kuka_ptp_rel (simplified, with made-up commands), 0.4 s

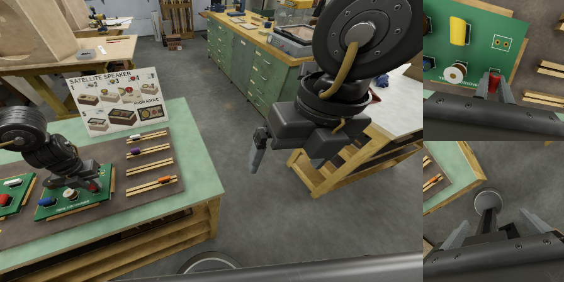R joints 139 29 -82 143 -66 49 -141, 276 -154 344, 0 0 -100, 0 -100 0, 110. L joints 108 59 -124 122 -69 -2 -14, 412 394 57, 0 0 -100, 26 -97 0, 20. Torso joints 811. Base. Camera 128 -7 585, 66 -5 -75, -8 -100 0

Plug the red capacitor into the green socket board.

R: PTP_REL {A1 -0.04, A2 -0.07, A3 -0.09, A4 -0.17, A5 -0.12, A6 -0.02, A7 -0.21}
L: PTP_REL {A1 -1.65, A2 -0.18, A3 -0.20, A4 -0.68, A5 1.07, A6 -1.21, A7 -0.54}
L: GRIP(0.0)
